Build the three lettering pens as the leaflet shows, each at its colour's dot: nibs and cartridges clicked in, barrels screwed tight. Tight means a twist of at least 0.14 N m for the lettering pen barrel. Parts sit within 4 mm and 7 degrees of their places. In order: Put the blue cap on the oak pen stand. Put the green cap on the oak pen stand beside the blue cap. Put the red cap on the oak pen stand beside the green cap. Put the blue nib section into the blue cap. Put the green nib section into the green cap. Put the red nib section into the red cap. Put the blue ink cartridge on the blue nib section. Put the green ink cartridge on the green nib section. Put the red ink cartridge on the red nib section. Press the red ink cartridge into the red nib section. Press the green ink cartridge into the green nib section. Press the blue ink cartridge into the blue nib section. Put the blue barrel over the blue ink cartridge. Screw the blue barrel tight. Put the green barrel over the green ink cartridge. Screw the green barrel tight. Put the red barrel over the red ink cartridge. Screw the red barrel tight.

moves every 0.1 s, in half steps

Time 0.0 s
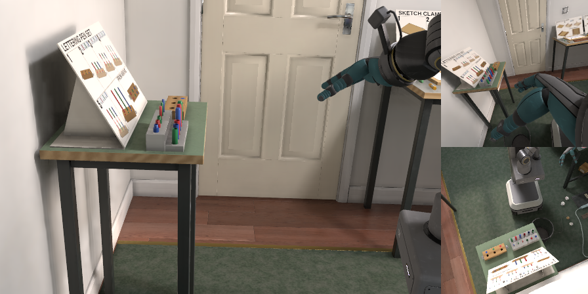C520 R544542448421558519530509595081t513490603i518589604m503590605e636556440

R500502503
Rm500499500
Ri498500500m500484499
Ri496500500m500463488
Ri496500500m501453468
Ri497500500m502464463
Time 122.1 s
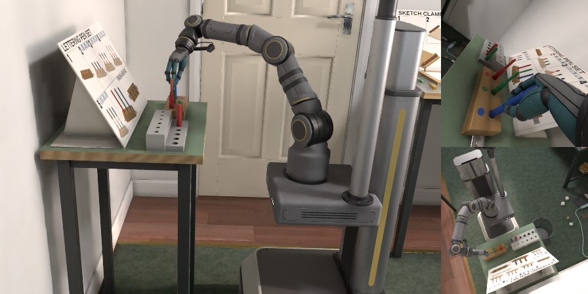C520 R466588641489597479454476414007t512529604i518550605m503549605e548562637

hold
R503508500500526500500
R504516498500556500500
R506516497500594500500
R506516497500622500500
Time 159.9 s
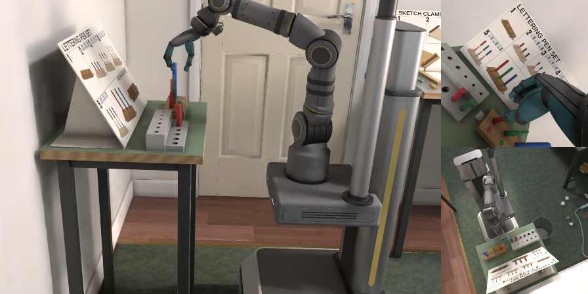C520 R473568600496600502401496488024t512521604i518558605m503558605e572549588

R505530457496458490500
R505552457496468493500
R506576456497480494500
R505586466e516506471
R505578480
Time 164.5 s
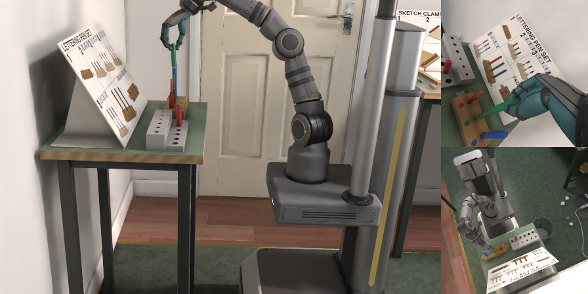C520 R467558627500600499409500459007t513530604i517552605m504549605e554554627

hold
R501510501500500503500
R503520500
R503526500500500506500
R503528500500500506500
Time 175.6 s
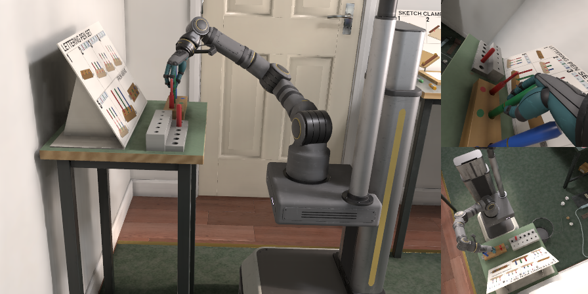C520 R467588627487597480449476417007t512528604i518550605m504547605e551589662

R501522499500554500500
R504522498500592500500
R503518497500618500500t501510497i499493498m500497498e633416483
R503518497500634500500t502511496m500496498e633374436
R501518496499640501500t502511496i499492497e609344380
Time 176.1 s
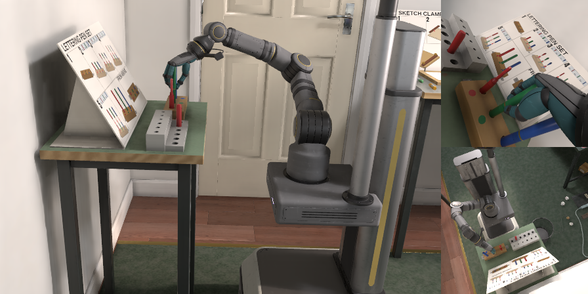C520 R467588627478597492411476462007t512529604i518551605m503547605e571577660

R500518494499642501500i499491497e572334328
R496520493499642501500e523352299
R494522494500642500500
R493522496501640501500
R493520496501624501500
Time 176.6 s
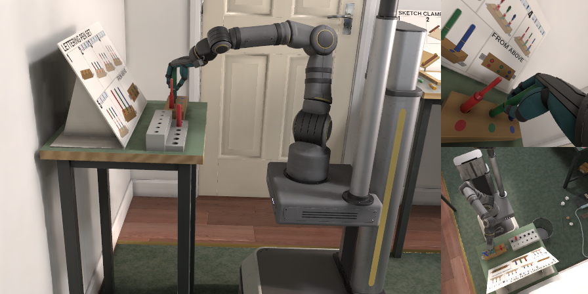C520 R467588627481597513420476555007t512529603i518550605m503546605e576549623

R494518497501598501500
R497508500503540500500
R499498501503482500500
R500496506501424499500e559514615
R502496507500386500500
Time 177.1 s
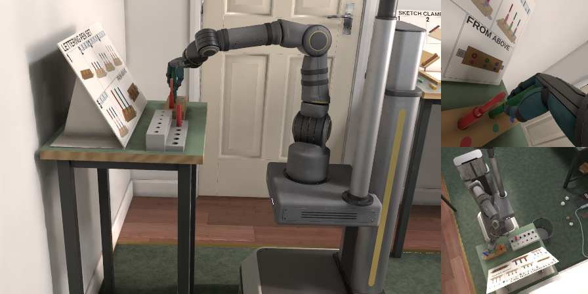C520 R467588627484597518434476572007t512529604i518550605m503546605e571548615

R502498507500366500500
R502498507501358501500
R499500507500356500500
R496502507499356501500
R493508507497356500500
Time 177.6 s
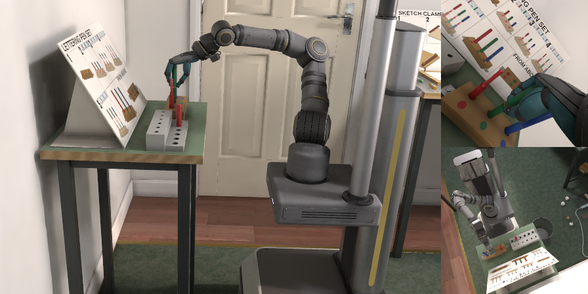C520 R467586627477597498404477486007t512529604i518550605m503546605e576568653

R493512504497358500500
R494514503499374499500
R494516500500402500500
R497520500500460500500
R500522500500518500500e526504508
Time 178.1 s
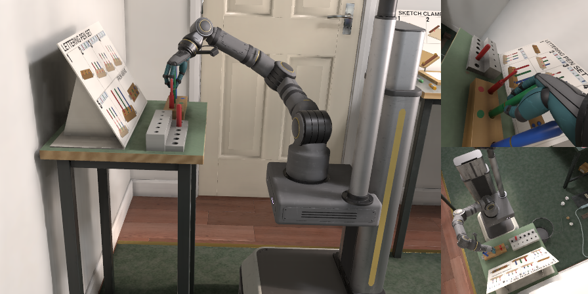C520 R467588627485597481442476422007t513529604i518550605m503546605e554588662

R503520497500578500500e591466506
R503516497500614500500
R503516494500634500500
R503516494499640501500
R501518493499642501500
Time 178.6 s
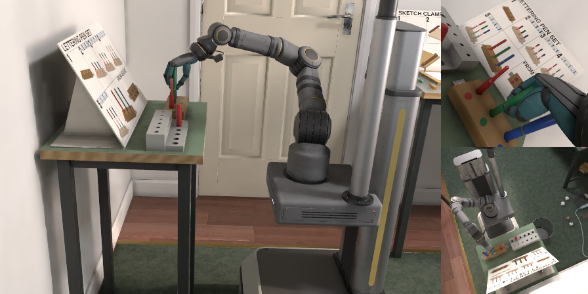C520 R467588627477597496405476480006t512529603i518550605m503546605e576570655

R497520494499644501500
R493522493499644501500
R491522495500642500500
R493522496501624501500
R494518497501596501500
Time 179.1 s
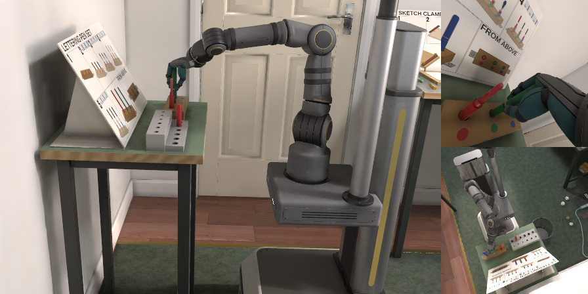C520 R467589627483597517431476569007t512529603i518550605m503546605e572548615

R497508500501540501500
R497498503503482500500e514504541
R499496507501424499500
R499498507501386499500e571540675
R502500507500366500500
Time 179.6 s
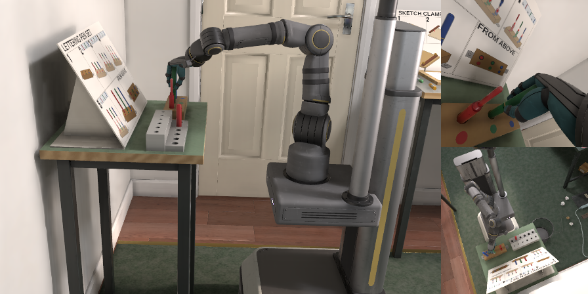C520 R467588627482597515423476559007t512529603i518550605m503546605e574550623

R500500506500358500500e536600689
R500500506499358501500
R496502507499356501500
R495504509499356501500
R493510507499358499500
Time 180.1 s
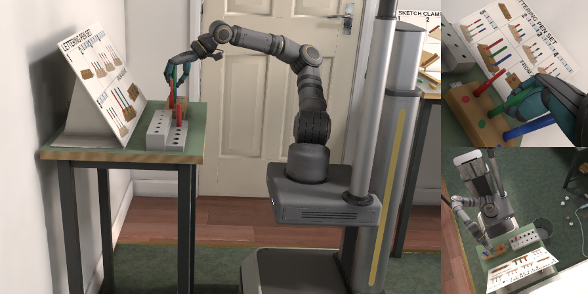C520 R467587627477597493409476466007t513529603i518550605m503546605e572575659

R494512503499376499500
R496512502499398499500e380564499
R499508499497436500500
hold
R500504500500490500500
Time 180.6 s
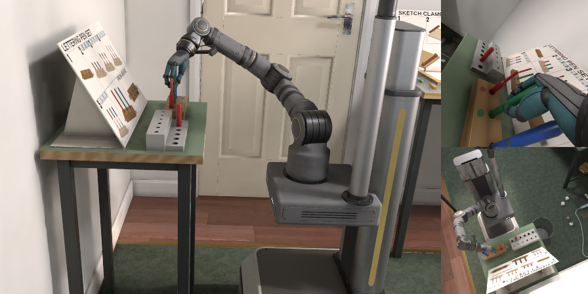C520 R467588627487597480449476418007t513529603i518550605m503546605e551589662

R500502500t501510498i500493498
Rt501508498i500494498m500498499
hold
Ri499494498
hold
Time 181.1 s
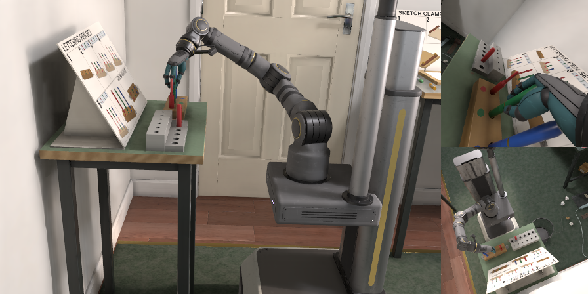C520 R467588627487597480449476417007t512529604i518550605m503547605e551589662

hold
R501514499500524500500
R500522497500554500500
R503522497500592500500
R501518496500618500500t501509497i499493497m501497498e631414481
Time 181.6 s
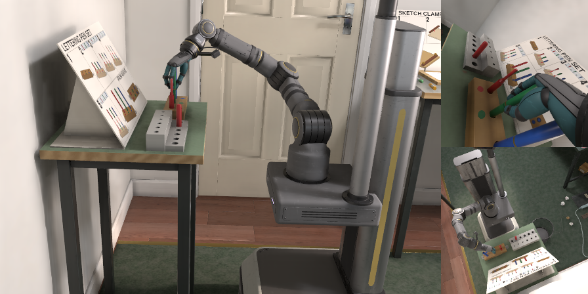C520 R467589627482597484431476432007t512529604i518550605m503547605e560586663

R501516496499634501500t502510497i499492497m501496498e631372434
R501516493499640501500t502511497i499491497e610342378
R498516493499642501500e572334326
R497520492499642501500
R494520494499642501500
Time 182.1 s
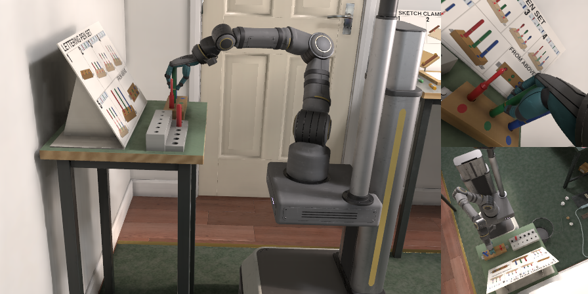C520 R467588627477597505405476520007t512529604i518550605m503547605e580557639

R493522496501640501500
R491520497501624501500
R493518496501598501500
R496508499501540501500
R499498501501480499500
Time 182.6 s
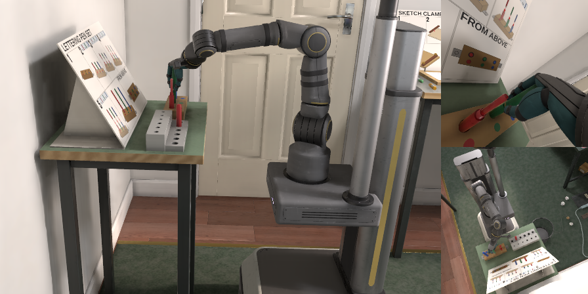C520 R467588626486597520447476581007t512529604i518550605m503547605e567547607

R500498506501422499500e561514616
R500498506500386500500
R502498507500366500500
R500498506500360503500
R499500507500356503500
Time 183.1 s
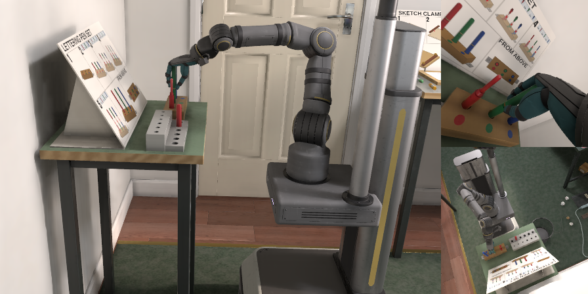C520 R467587627478597507406477525007t512529604i518550605m504547605e579556637

R496504507499356501500
R493506507499354499500
R493510504499358499500
R493514502497374500500
R496516502497402500500
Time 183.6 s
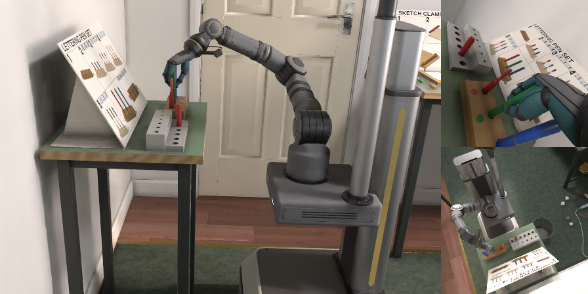C520 R467587627482597485428477435007t512529604i518550605m504547605e561584663

R497520500499460501500e452532501
R500522497500520500500e523502508
R503520497500578500500
R503518497500614500500
R501516496500634500500
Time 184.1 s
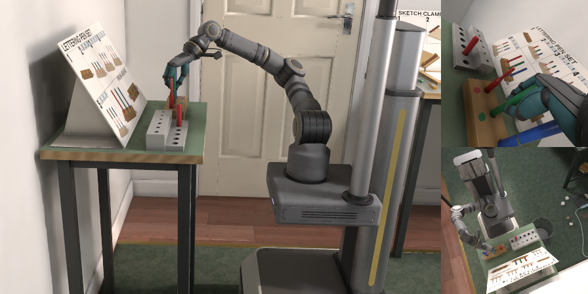C520 R467589627480597487420476445007t512529604i518550605m504547605e565583663

R501516493499640501500e610338373
R498518493499642501500e571336324
R498520493499642501500t500511496
R494520494499644501500
R493522496500642500500
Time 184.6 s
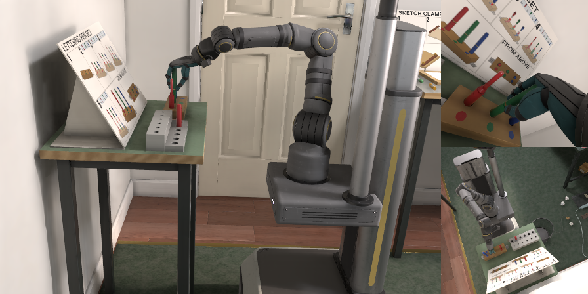C520 R467589627478597509411476538007t512530604i518550605m504547605e579552630

R491520497501624501500
R494518497503596500500t502511497
R496508499503540500500
R499498501501482499500
R500498506500424500500
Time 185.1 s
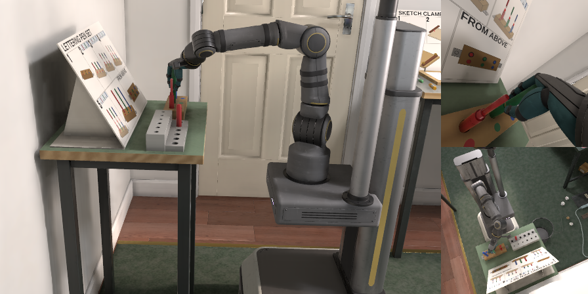C520 R467588626486597520443476579007t511529604i518550605m503547605e568547609

R500498506500386500500
R500500506500366500500
R500500506500358500500e535600696
R499500507499356501500
R497502509499356501500
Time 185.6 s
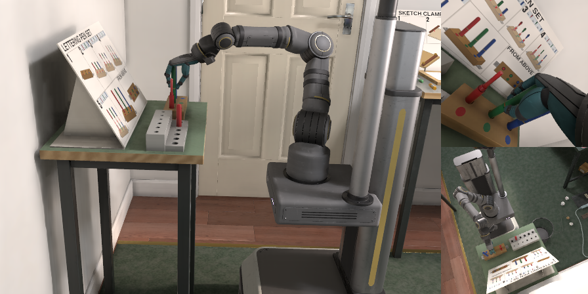C520 R467587627477597503403477505007t512529604i518550605m503547605e579562646

R493506507499356501500
R493510504499358499500
R494512503499376499500e364602530
R496512502499398499500
R497510500497436500500
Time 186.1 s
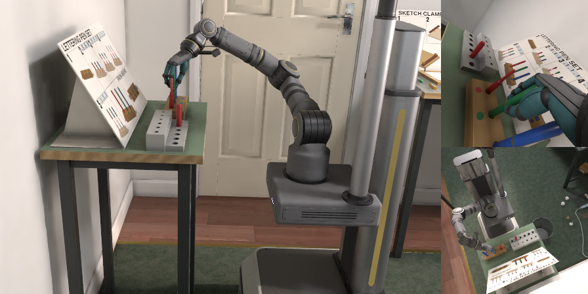C520 R467588627484597483438477425007t512529604i518550605m503547605e556588663

hold
hold
R500504500501498499500
hold
hold
